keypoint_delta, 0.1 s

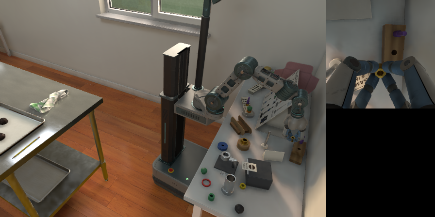R 705 892 917, 21 98 0, 25 -5 -97, 15, tips 0 -18 157, 17 0 157, 0 16 158, -17 0 157. Base. Camera 1017, 0 61 80, 100 0 0

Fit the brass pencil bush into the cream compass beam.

R445477528540489481531489510t500512494i484500491m500481489r518500491
